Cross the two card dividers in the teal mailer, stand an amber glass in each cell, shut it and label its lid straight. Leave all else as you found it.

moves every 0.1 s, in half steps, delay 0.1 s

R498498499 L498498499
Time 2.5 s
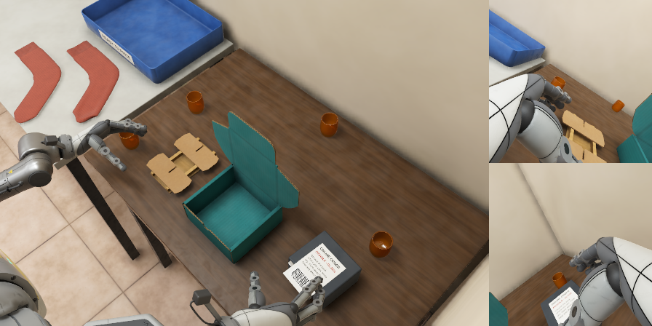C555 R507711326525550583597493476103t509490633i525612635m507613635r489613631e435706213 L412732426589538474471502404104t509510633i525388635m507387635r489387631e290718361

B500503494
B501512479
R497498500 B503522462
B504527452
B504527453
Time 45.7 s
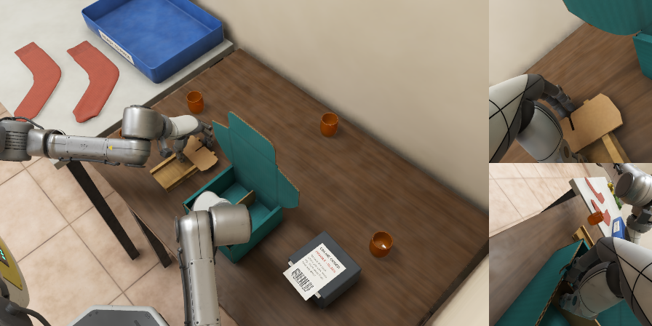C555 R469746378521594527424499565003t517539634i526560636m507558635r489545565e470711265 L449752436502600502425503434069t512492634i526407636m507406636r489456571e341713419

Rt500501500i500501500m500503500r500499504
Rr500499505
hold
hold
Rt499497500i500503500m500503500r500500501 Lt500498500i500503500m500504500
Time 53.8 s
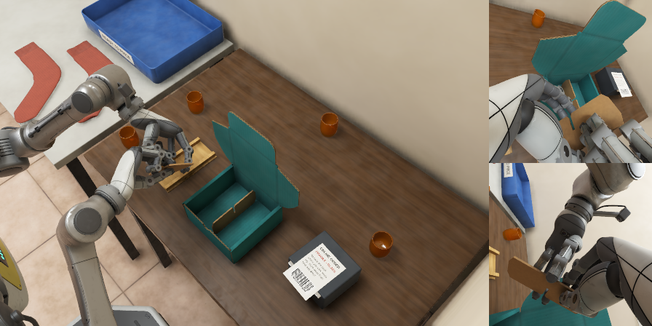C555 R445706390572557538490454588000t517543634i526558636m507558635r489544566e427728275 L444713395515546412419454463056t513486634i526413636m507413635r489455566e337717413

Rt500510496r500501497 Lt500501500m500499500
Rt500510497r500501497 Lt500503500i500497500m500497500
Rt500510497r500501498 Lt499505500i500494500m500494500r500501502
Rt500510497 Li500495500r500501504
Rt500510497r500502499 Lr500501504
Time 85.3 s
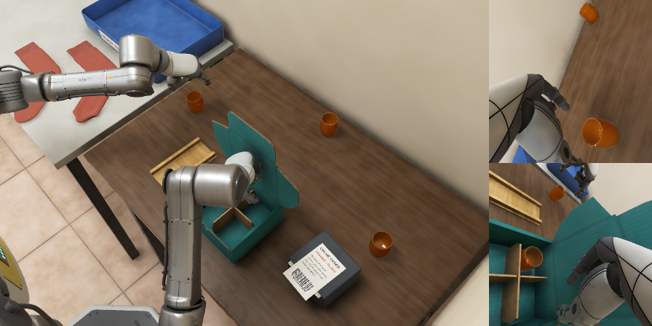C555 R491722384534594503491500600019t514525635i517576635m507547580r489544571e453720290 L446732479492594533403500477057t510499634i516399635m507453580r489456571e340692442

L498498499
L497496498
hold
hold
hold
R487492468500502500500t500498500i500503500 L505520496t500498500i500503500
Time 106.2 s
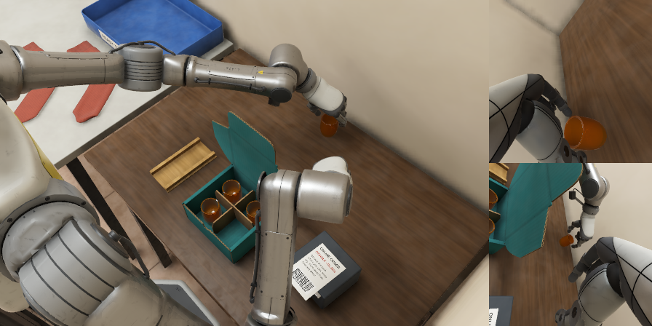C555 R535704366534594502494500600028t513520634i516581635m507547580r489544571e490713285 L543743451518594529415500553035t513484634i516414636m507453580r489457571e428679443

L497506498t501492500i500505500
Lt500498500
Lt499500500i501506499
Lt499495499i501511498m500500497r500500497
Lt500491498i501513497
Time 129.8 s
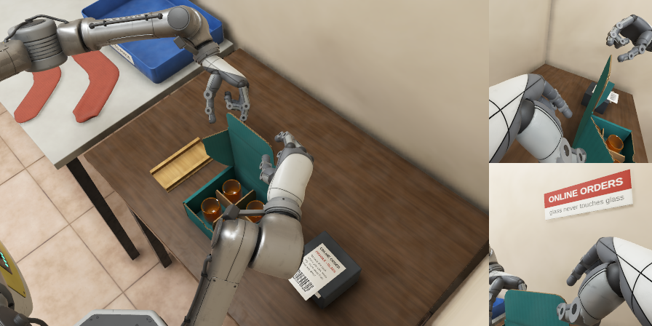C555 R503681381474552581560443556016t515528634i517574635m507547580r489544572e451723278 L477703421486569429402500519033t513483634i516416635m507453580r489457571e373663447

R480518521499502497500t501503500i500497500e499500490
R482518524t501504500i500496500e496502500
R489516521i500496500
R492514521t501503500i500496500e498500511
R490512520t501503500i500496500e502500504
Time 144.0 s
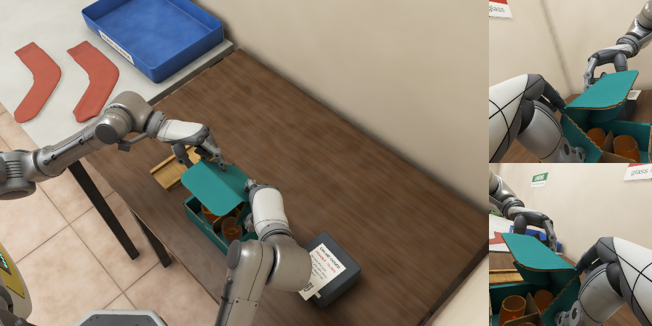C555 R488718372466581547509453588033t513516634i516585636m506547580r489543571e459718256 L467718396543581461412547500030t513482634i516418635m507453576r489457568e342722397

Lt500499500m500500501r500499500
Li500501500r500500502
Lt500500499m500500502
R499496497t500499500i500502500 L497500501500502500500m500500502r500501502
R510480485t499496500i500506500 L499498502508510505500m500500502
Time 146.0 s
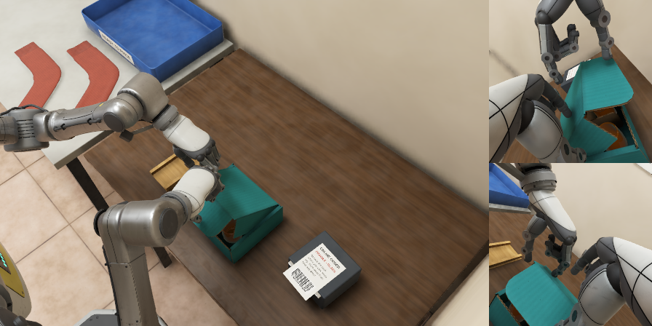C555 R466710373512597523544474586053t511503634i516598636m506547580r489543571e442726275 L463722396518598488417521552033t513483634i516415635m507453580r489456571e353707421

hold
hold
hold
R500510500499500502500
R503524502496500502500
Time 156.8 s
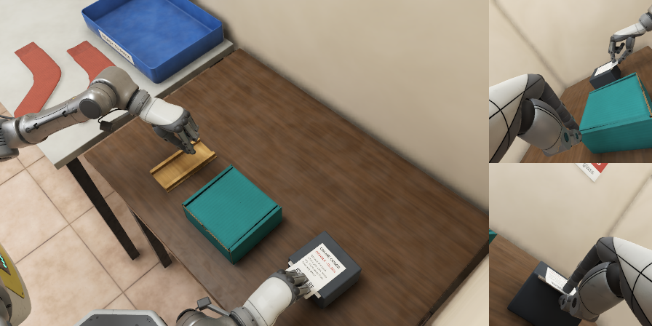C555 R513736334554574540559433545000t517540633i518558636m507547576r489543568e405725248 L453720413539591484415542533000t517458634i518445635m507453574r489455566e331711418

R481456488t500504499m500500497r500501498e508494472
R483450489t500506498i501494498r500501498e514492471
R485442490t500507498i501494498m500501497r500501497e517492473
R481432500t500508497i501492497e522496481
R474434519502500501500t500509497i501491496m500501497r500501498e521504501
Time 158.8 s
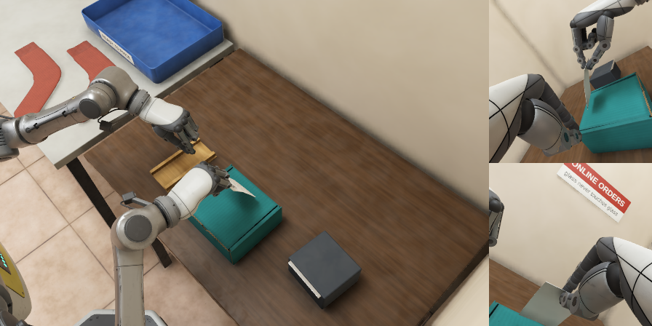C555 R475710383549575546559433546000t517542633i519554635m507548568r489546560e433728269 L453720413539591484416542533000t517458634i518445635m507453574r489455566e331711418

Rt500511497
R501500498t500511496
R500500496t500510496
Rt500510496
R499498497t500510496
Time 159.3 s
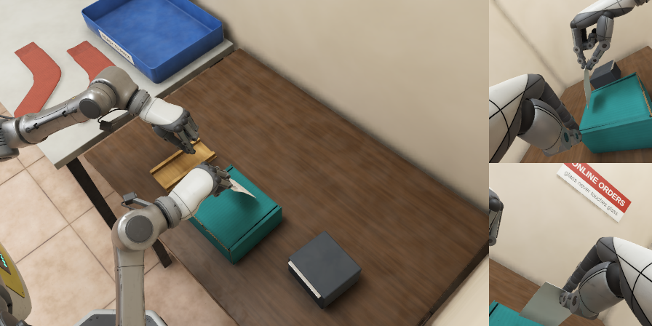C555 R476710382549575546559434546000t517542633i519554635m507548568r489546560e433728269 L453720413539591484416542533000t517458634i518445635m507453574r489455566e331711418

Rt500510496
Rt500510496
R503510499504502500500t500511496
R504522500511504502500t501511496
R503524502509504501500t501511496
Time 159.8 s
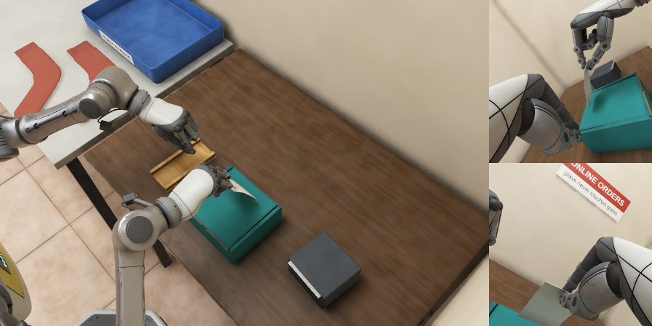C555 R476711383549574546559433545000t517542633i519554635m507548567r489546560e432728268 L453720413539591484416542533000t517458634i518445635m507453574r489455566e331711418

R503522502t501511496
R498522496t501511496
R491522487t501511496
R486522484t501512496e493498477
R483524482t501511496e492498476
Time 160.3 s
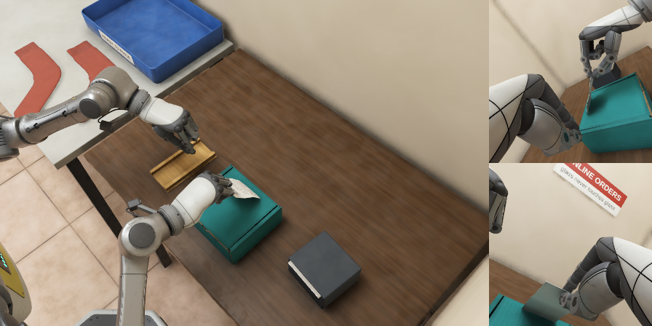C555 R476717383549573548560432541000t517541633i519554635m507548567r489546560e429728265 L453720413539591484416542533000t517458634i518445635m507453574r489455566e331711418

R481526481t501511496e487500475
R480526483t501511496 L500500496
R483526485t501511496i501490496 L526504481
R490528486t501511496 L561510460501500498500
R493530489t501511496 L580514448
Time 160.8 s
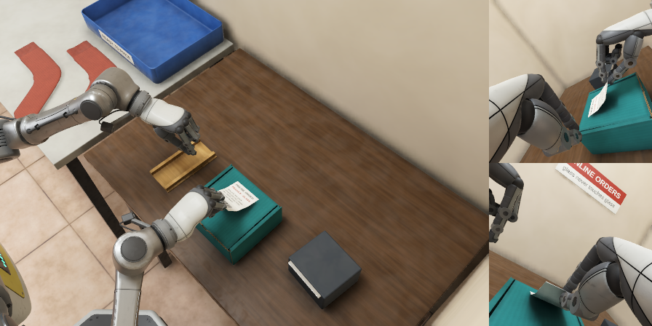C555 R471725378549572548560432541000t517542633i519554635m507548567r489546560e425727259 L455721412539591484416542533000t517458634i518445635m507453574r489455566e333712417

R494528491 L582516445e580516463
R494524491 L582516445e579514460
R494520491 L579516446e578510462
R496512495 L571518450e569506465
L563522457e559502466
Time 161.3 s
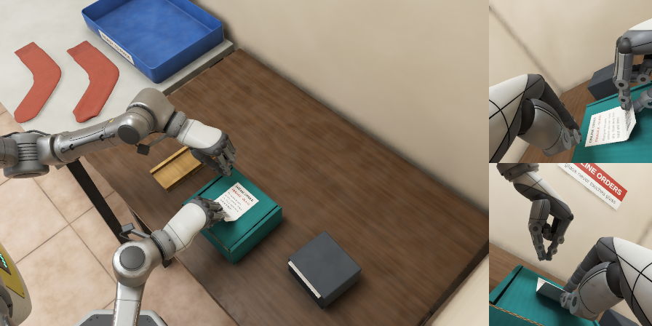C555 R469732376549573548560432541000t517542633i518554635m507548567r489546560e423727255 L475725399539591484416542534000t517458634i518445635m507453574r489455566e354715408

L541530472
L517534487
L500530496
L496520500
L497514501
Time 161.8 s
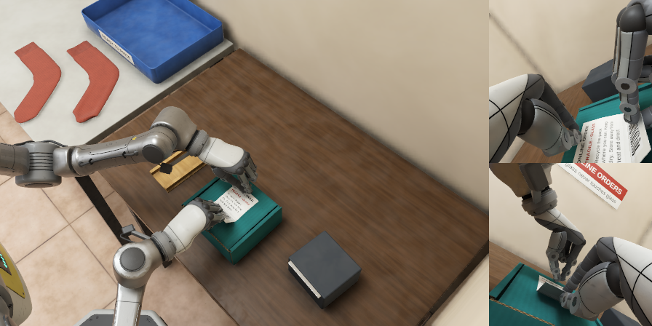C555 R469733376549573548560432541000t517542633i518554635m507548567r489546560e423727255 L487733392539591485416542534000t517458634i518445635m507453574r489455566e362716402

L497516501
Rt501511496 L498514499t501493498i501508497
Rt501511496 Lt502489496i503514494m500499498r500500499
Rt501511496 L501512498t502487495i503517493m500500497r500499497
Rt501511496 Lt502488495i502516493m500500497
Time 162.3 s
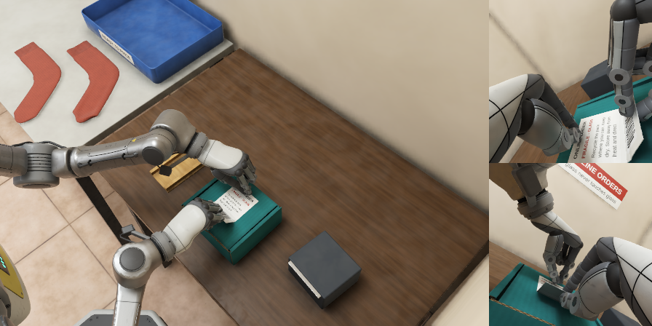C555 R469733376549573548560432541000t517542633i518554635m507548567r489546560e423727255 L486735392540591485416543534000t518455632i519444636m507453573r489455565e361716402

Rt501510497i502492497 Li500515493m500500497r500499497
Rt500504499i500497499 L499502497t502490496m500499497r500499498
R500496500t500499500i499500500 L499494494t502491496i498514494r500499498
L488494485t501497498i495506497m500499497r500499497
R500496500t500499500i500501500 L474496477t499504500i492498500r500499498
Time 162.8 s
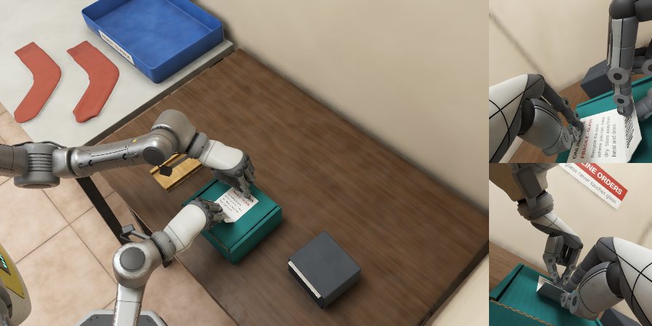C555 R469733376549573548560432541000t517541633i518555635m507548567r489546560e423727255 L486735392539591485416542534000t518453631i527447635m507452569r489454561e361717402

R501496498t500499500 L475502480t498510502i493494502m500501513r500503511
R501496498t500498500i500503500 L489510488t499508502
Rt499496500i499504500 L496506495i499499501
R502500501t499496500 L496498495
Ri500502500 L487496487i500502499
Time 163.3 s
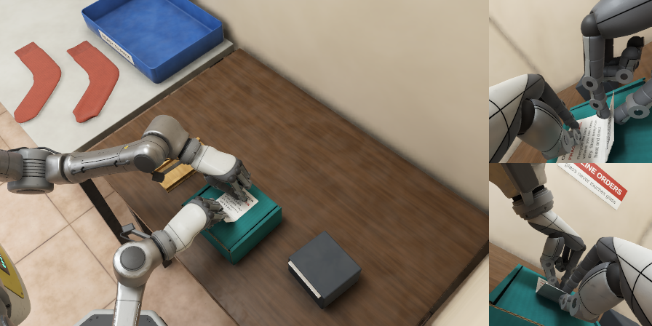C555 R470732376549573548560432541000t517538633i518557635m507548567r489546560e423727255 L482735388540591485416543534000t518457631i519441637m507453580r489456571e358719399

Rt500498500 L474498477t499505502
L476504478t499505501i500503499m500500499
L489512488t501497499i501509497m500500497r500500498
L498516496t502492497i502515494m500500496r500500497
L499518497t502491497i502515493r500500497
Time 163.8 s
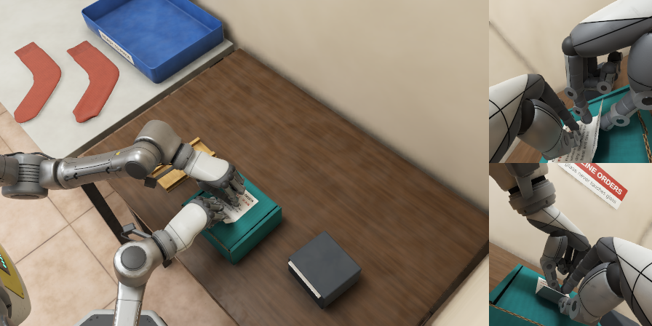C555 R470732377549573548560432541002t516535633i518558635m507548567r489546560e423727256 L479735384540590485416543534000t517458632i519445635m507453579r489456571e354720397

R498498496 L499520497t501493498m500500497r500500497
Rt500501500 L500522496i500513494m500500497r500500497
R496498495 L502520497t501496498m500500497r500500497
R496498495t501503499 Li499513494m500500497r500499497
R496498495 L503518495t500498499m500500497r500499497
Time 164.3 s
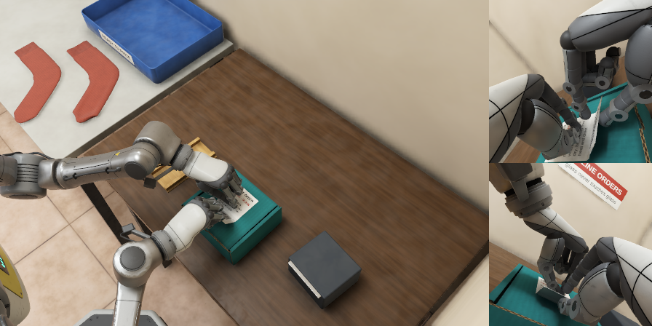C555 R469732376549573548560432541003t516534634i518558635m507548567r489546560e423727255 L478736385540590485416543533000t518454629i522445635m507452574r489456565e354720397

R494496494t501503499 Lm500500497r500499497
R494496494t501503499 Lt500497500m500500497
R494494494t501504499 Li497513494m500500497r500499498
R493494493 Lm500499498
R494496491 Lt500496500r500499499
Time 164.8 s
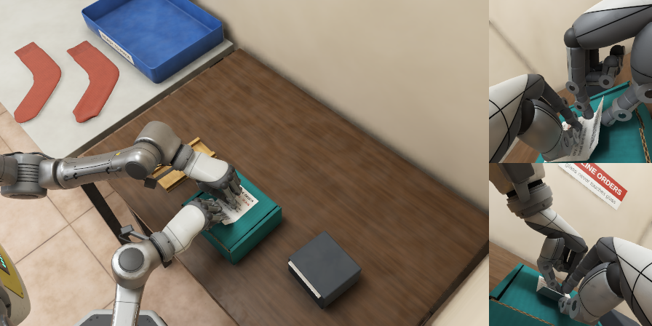C555 R469732376549572548560432541001t516536633i518558635m507548567r489546560e423727255 L478736385540590484416543533000t518454629i524447635m507452569r489455561e354720397

R494496491 Li498514494
R493494493
R493494493t501503498 Lt499495500i497515493
Lt499496500
R493494493 Lt499496500i499516493
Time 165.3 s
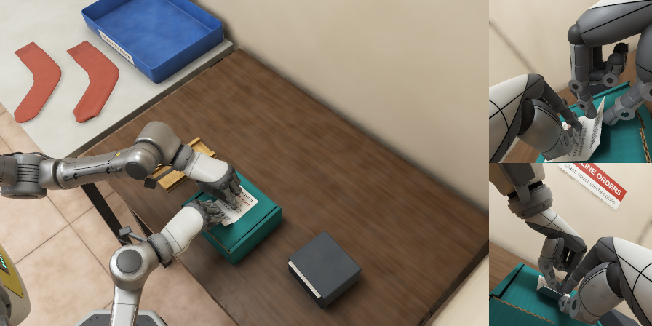C555 R468732375549572548560432541001t516537633i518558635m507548567r489546560e422727254 L478736385540590484416543533000t518453629i522445635m507451568r489454560e354720397

R495498492t500498501i499504500m500499505r500498504 Lt499496500
R498500496t499497502i499506500r500497507 Lt499496500
R498500496i499505501m500499508r500498508 Lt499496500
R498500496t500499502r500499506 Lt499496500
R497500493i500501501m500501504r500500504 Lt499496500
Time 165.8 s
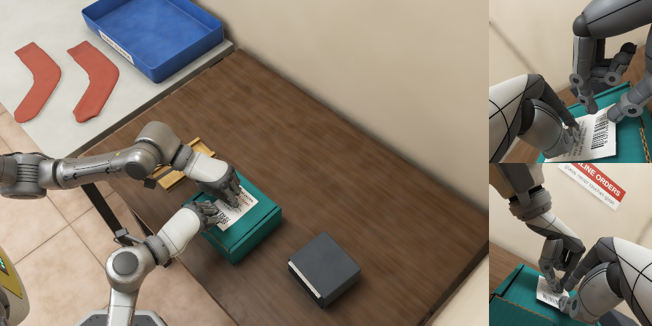C555 R466732373549573548560432541002t516537633i517563635m507547574r489543567e421726253 L478736385540590484416543533000t518453630i519444636m507451568r489454560e354720397

R495500492m500500502 Lt499496500
R494500491m500500502 Lt501497499
Rm500500502 Li502517493
R499500497i499501500m500500502 Lt500498499
hold
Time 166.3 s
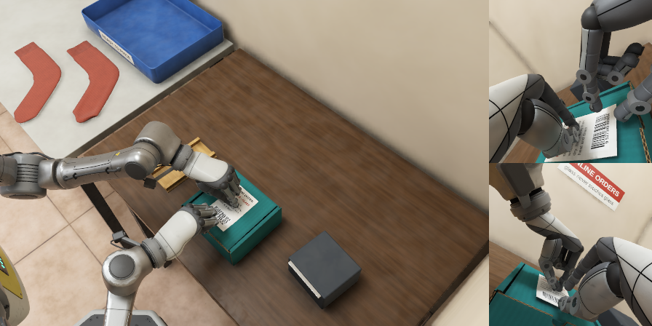C555 R465732372549572548560432541003t516536635i517565636m507547579r489543571e420726251 L478736385540590484416543533000t519452629i521444636m507451568r489454560e354720397

hold
R509478489t500498500i500501500e511498493 L503508495
R518454478t499495500i499504500e517496487 L504500493t500501502i496509496m500501504r500501504e502498504
R529440469t499492500i500508500e519494481 L503494495500498500500t499506504i494497499m500502508r500503508e501496513
R536436461t499490500i500510500e524492477 L498492492t498507504i494492500m500500507r500501508e497496512
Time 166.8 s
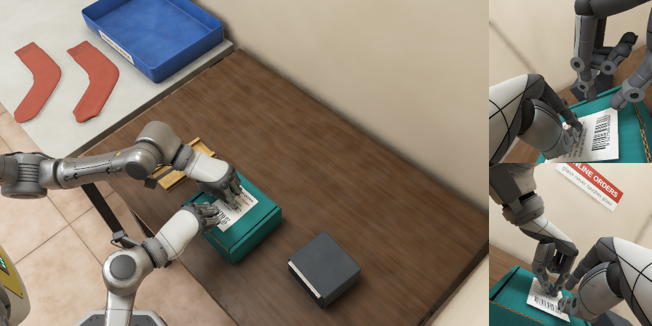C555 R467727370549573548560432541006t516534635i517566636m507547580r489543571e422726250 L478736384539591484416542533000t518454630i523446635m507452569r489454561e354720398

R538432455t498490500i500511500e532490475 L482494479m500500507r500501506
R538430455t498489499i499511499e538488477 L468500468t499505503m500500505r500501504
R538432455t498489499i499511499e542488479 L473508476t499505502m500500502r500501502
R537436460t498489500i500511500e542486482 L488514490m500500501
R524462477t498489500i500511500e527492491 L495508497t499507502m500500501
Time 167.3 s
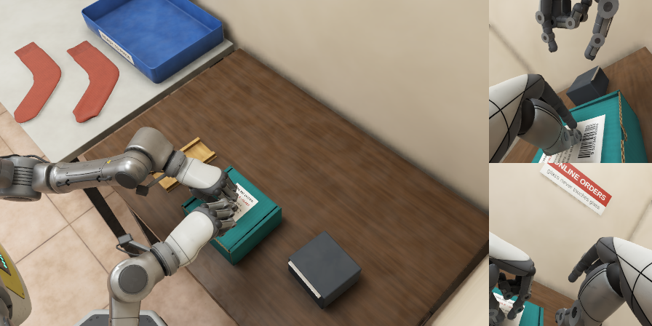C555 R478709359549573549560432542031t513518634i516584635m507547580r489543571e431723243 L474735380540590485416543533000t517457634i517438635m507453579r489457571e350722396

R507488493t498489500i500511500 L494500494t498509502
Rt498490499i500511500 L483498482t498511503
Rt498490499i500510500 L472502473t498511502
Rt498490500i500507501 L475508480t498510502
Rt498490500i500508500 L488514490t498510502
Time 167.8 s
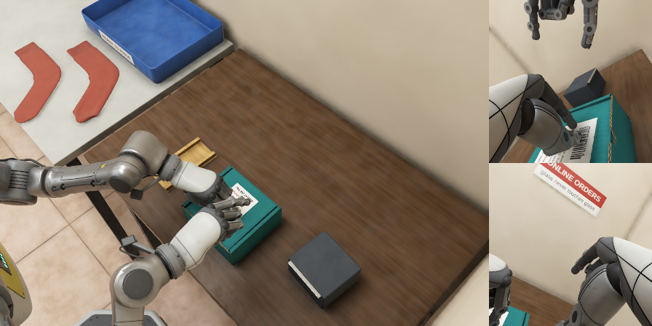C555 R481704356549573548560432541057t511501634i516602635m507547580r489543571e434722241 L471735376540590485416543533000t517459634i517438635m507453580r489457571e347723394

Rt499493499i501507498 L497516498
hold
L499506497t498511503
Rt500499500 L499492497t498512503
L499474497t498513503
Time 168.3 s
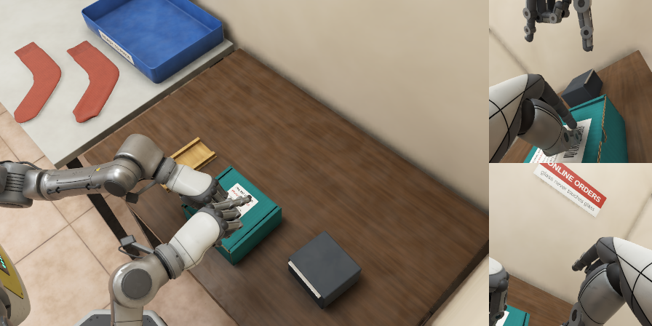C555 R480704356549573548560432541070t509491633i517608636m507547580r489543571e434722242 L470735375540590485416543533000t517458634i517438635m507453580r489457571e346723393

L498460499
L497470501t501498499
L497488501t502492498
Lt502492498
hold
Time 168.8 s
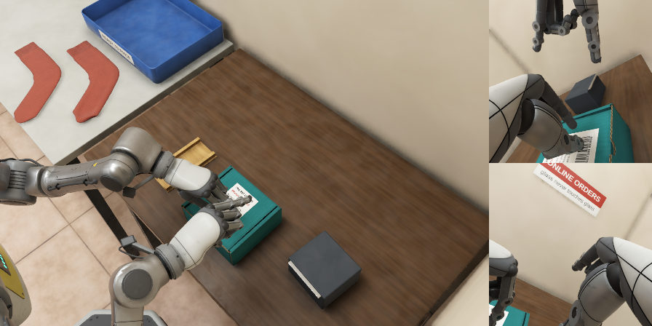C555 R481704356549573548560432541071t509490633i517608636m507547580r489543571e434722242 L470729375540591485416542533005t516466635i517438635m507453580r489457571e347722394

L498500499
hold
hold
R497498501 L498500499
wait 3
L492466509t499504500i499496500
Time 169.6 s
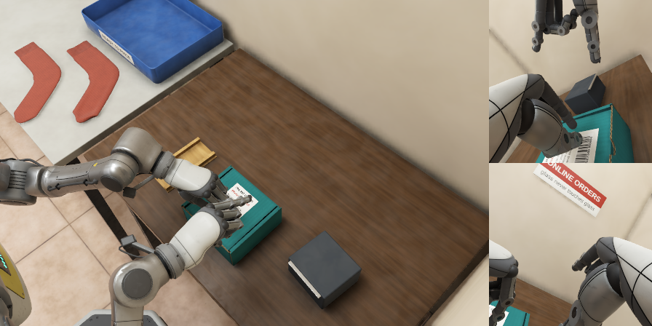C555 R481704356549573548560432541071t509490633i517608636m507547580r489543571e434722242 L470729375540591485416542533000t517462634i517438635m507453580r489457571e347722394

L482432522t499507500i499492500
L468426539t498510500i499489500
L457432553t498510500i499489500e482478555
L452434562t498511500i500489500e474474560
L456440559t498511500i500489500e475470558
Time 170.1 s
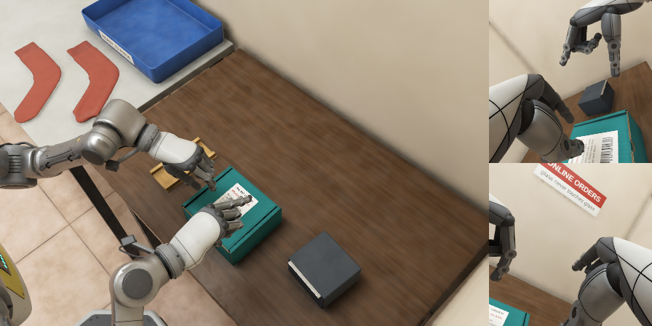C555 R481704356549573548560432541071t509490633i517608636m507547580r489543571e434722242 L464715383540591485416542533016t515472634i516427635m507453580r489457571e345719403

L473464535t498511500i500489500e485480538
L489486510t498511500i500489500e498492515
L498496499t498511499i500489500e503498502
Lt498511499i500490500e503498499
Lt498510500i500490500
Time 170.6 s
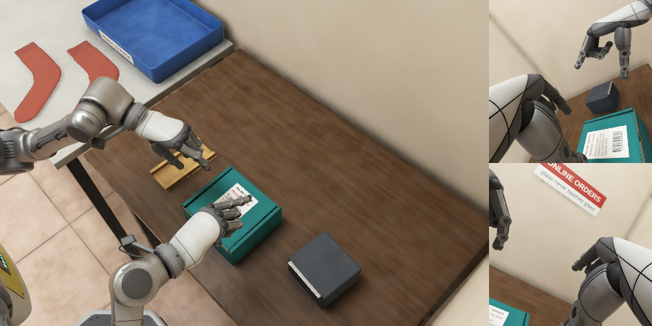C555 R481704356549573548560432541071t509490633i517608636m507547580r489543571e434722242 L458707391540591485416542533045t512491634i516407635m507453580r489457571e342715411

Lt498510500i500490500
Lt498510500i500492501
Lt498510499i500492499
Lt499507499i500493498
hold
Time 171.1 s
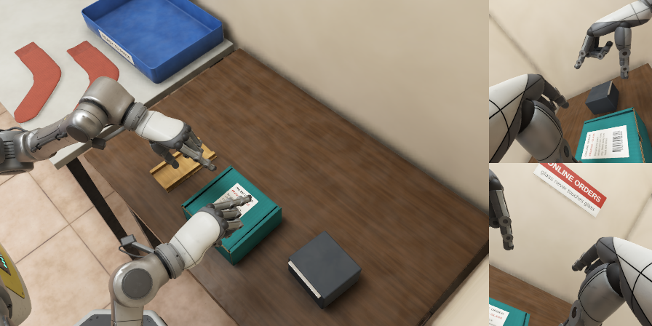C555 R481704356549573548560432541071t509490633i517608636m507547580r489543571e434722242 L458707391540591485416542533069t509508633i516392635m507453580r489457571e342715411

hold
Li500499500
hold
hold
hold
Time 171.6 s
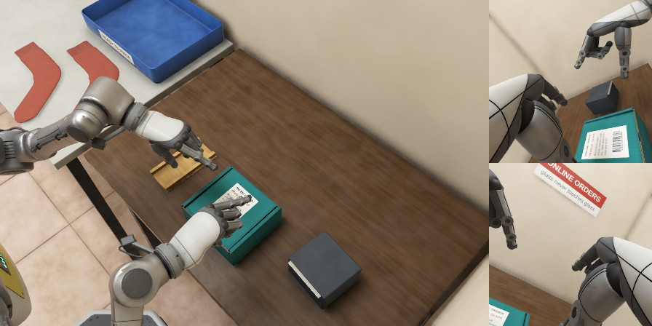C555 R481704356549573548560432541071t509490633i517608636m507547580r489543571e434722242 L458707391540591485416542533074t509510633i516388634m507453580r489457571e342715411

hold
hold
hold
hold
hold
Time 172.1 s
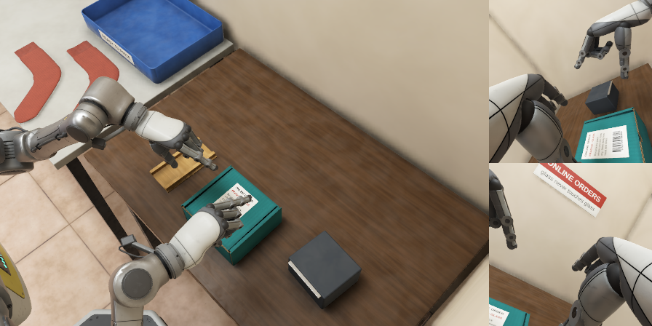C555 R481704356549573548560432541071t509490633i517608636m507547580r489543571e434722242 L458707391540591485416542533073t509510633i516388634m507453580r489457571e342715411

done
